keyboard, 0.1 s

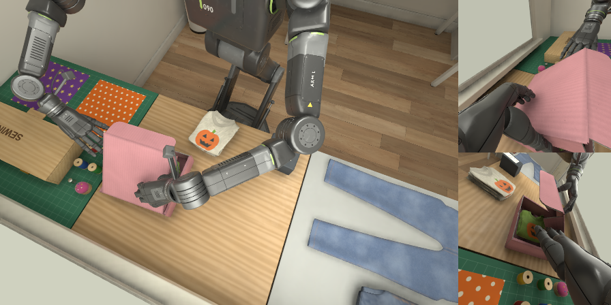R -477 663 331, 0 100 0, 81 0 -59, 29, tips 55 104 74, 27 143 96, 5 154 98, -18 145 98, -40 123 85. L -232 641 160, -19 86 47, 92 0 38, 90, tips 15 6 125, 21 -99 125, 4 -99 125, -13 -100 122, -28 -99 105. Base. Camera 779, -1 93 37, 100 1 0

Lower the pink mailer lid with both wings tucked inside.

R> f4 w1 z2 L> f3 w1 k1 j1 x16
